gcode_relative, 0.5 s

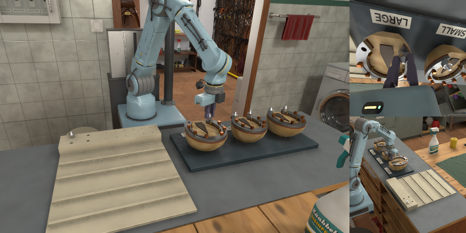R 461 192 122, -1 1 -100, -38 93 1, 17. Base. Camera 1159 -196 486, -85 30 -44, 31 95 3

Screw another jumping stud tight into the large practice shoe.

G91 G1 X7.6 Y-1.8 Z-0.4 A-1.3 B-0.2 C-60.3 S0.0
